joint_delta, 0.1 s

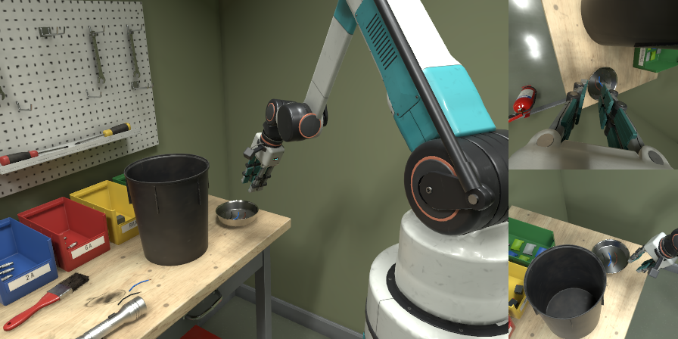R joints 78 42 149 12 65 74, 219 -662 201, 27 -37 -89, 36 -81 45, 29. Torso joints 342. Camera 392 427 658, -15 -92 -35, -98 17 -3

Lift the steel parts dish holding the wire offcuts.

R491560533453486508500
